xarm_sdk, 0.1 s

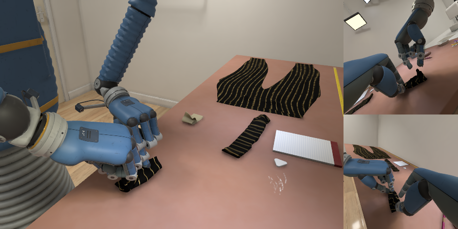R 579 3 81, -9 36 -93, 81 57 14, 9, tips 26 50 198, 29 99 200, 10 70 120, -18 65 106. L 588 106 41, 49 -20 -85, -79 31 -53, 0, tips 26 -61 198, 30 -84 200, 11 -72 101, -18 -69 90. Camera 952 -403 521, -42 78 -46, 88 47 0
right.set_servo_cartesian([578.7, 2.9, 80.8, 171.3, -19.8, 128.2])
right.set_gripper_position(52)
right.move_thumb(26.2, 49.6, 198.3)
right.move_index(29.0, 99.3, 200.2)
right.move_middle(10.3, 70.3, 120.1)
right.move_ring(-18.3, 64.7, 106.2)
left.set_servo_cartesian([587.8, 106.4, 40.9, -148.0, -0.2, -111.8])
left.set_gripper_position(0)
left.move_thumb(25.7, -60.7, 198.4)
left.move_index(30.5, -83.9, 200.5)
left.move_middle(10.9, -72.0, 101.2)
left.move_ring(-18.4, -69.2, 90.1)

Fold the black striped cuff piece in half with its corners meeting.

right.set_servo_cartesian([581.3, 2.4, 71.2, 171.3, -19.8, 128.2])
right.set_gripper_position(53)
right.move_thumb(26.4, 49.5, 198.2)
right.move_index(28.8, 99.9, 200.3)
right.move_middle(10.2, 70.2, 120.1)
right.move_ring(-18.2, 64.7, 106.3)
left.set_servo_cartesian([587.9, 106.5, 40.9, -148.0, -0.1, -111.8])
left.move_thumb(27.5, -76.3, 193.7)
left.move_index(32.9, -67.8, 194.8)
left.move_middle(10.9, -71.4, 101.6)
left.move_ring(-18.4, -68.8, 90.0)
